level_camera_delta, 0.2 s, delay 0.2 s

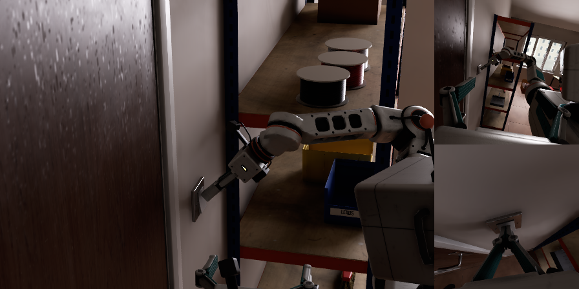R -36 781 1542, -67 70 24, 33 0 95, 0. L 58 643 1002, 22 7 97, 97 0 -22, 144. Camera 2044, -1 39 92, 100 2 0

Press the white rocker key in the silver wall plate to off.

R536497490500500500540 L500500500
